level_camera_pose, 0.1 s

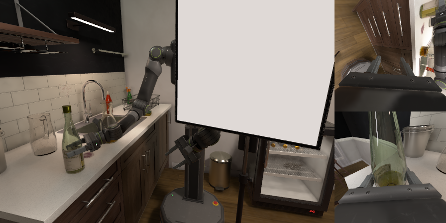R -433 349 706, -82 21 -53, -54 0 84, 79. L 19 389 688, -66 68 31, -51 -72 47, 55. Camera 1359, 0 24 97, 100 1 0
R392587426418521447446500584079 L505597422434568531449428547055

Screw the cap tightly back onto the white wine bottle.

R392587427418521447446500584110
